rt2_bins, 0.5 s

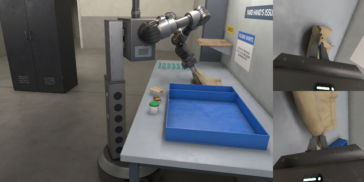R 479 -146 931, 54 -19 -82, 70 -43 56, 12. L 568 25 930, 54 -18 -82, 71 -43 56, 8. Base. Camera -435 -1537 1359, 29 90 -34, 95 -30 0

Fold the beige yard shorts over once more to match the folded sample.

0 106 139 101 126 122 128 238 107 140 101 124 124 126 240 128 128 128
